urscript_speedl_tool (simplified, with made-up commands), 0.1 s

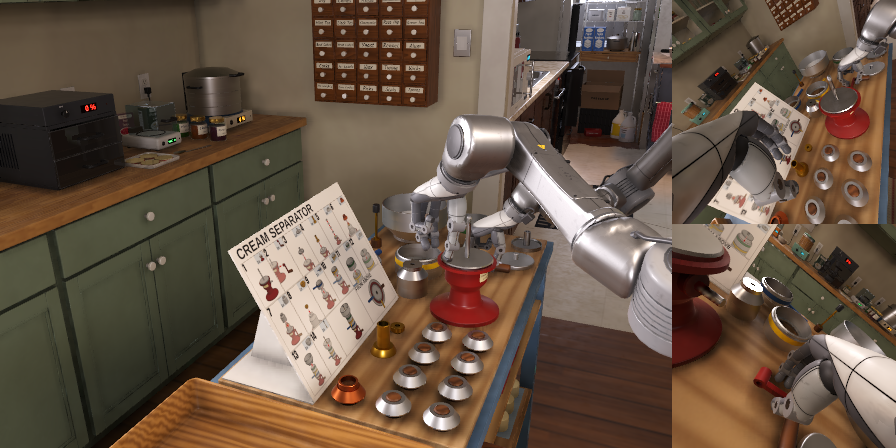R 347 638 1372, -1 100 -1, -91 0 42, 22, tips 15 32 134, 26 70 135, 7 70 136, -11 43 71. L 167 411 962, 0 100 0, 42 0 -91, 40, tips 14 -23 134, 25 -79 136, 7 -79 135, -11 -43 71. Base. Camera 679, -1 35 93, 100 2 0

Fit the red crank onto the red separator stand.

right: speedl(in_tool([-0.003, -0.008, 0.020, 0.00, 0.00, 0.00]), a=5)
right: rq_move(201)
right: set_thumb([0.000, 0.000, 0.000])
right: set_index([0.000, 0.000, 0.000])
right: set_middle([0.000, 0.000, 0.000])
right: set_ring([0.000, 0.000, 0.000])
left: speedl(in_tool([0.000, 0.000, 0.000, 0.00, 0.00, 0.00]), a=5)
left: rq_move(157)
left: set_thumb([0.000, 0.000, 0.000])
left: set_index([0.000, 0.000, 0.000])
left: set_middle([0.000, 0.000, 0.000])
left: set_ring([0.000, 0.000, 0.000])
set_base([0.000, 0.000, 0.00])
